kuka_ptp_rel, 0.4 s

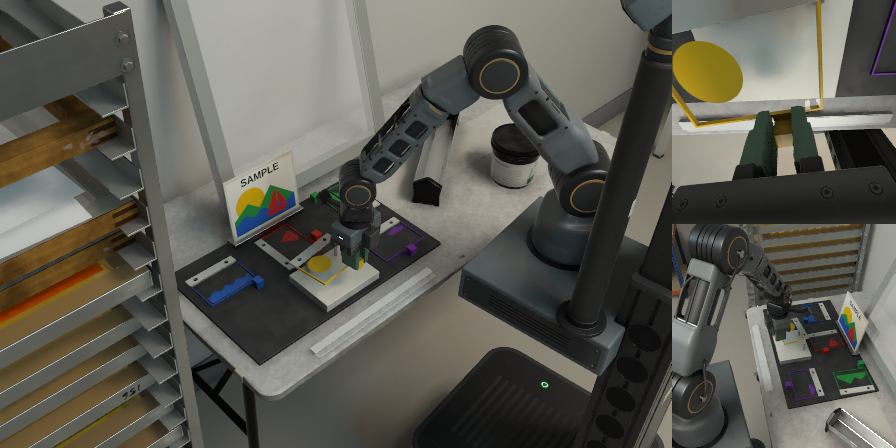R joints -42 33 112 0 35 40, 376 282 100, 0 0 -100, 2 -100 0, 17. Torso joints 477. Base. Camera -364 1212 1206, 49 -58 -65, -76 -65 1

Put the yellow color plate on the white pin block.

PTP_REL {A1 0.57, A2 -1.69, A3 3.22, A4 0.09, A5 -1.68, A6 5.68}
GRIP(0.0)
